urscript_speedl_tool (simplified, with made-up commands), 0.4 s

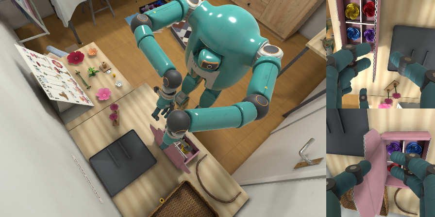R 44 804 342, -13 96 -24, 76 26 60, 25, tips 0 -22 145, 12 21 146, -12 21 146. L 83 748 203, 1 100 1, -76 1 -65, 26, tips 0 22 146, 12 -21 147, -12 -21 147. Base. Camera 1050, 6 90 43, 100 -7 0

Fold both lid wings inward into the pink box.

right: speedl(in_tool([0.019, -0.087, 0.061, -0.52, 0.20, 0.01]), a=5)
right: rq_move(204)
right: set_thumb([0.000, 0.000, 0.000])
right: set_index([0.000, 0.000, 0.000])
right: set_middle([0.000, 0.000, 0.000])
left: speedl(in_tool([0.198, -0.014, 0.037, 0.00, 0.00, -0.01]), a=5)
left: rq_move(202)
left: set_thumb([0.000, 0.000, 0.000])
left: set_index([0.000, 0.000, 0.000])
left: set_middle([0.000, 0.000, 0.000])
set_base([0.000, 0.000, 0.000])
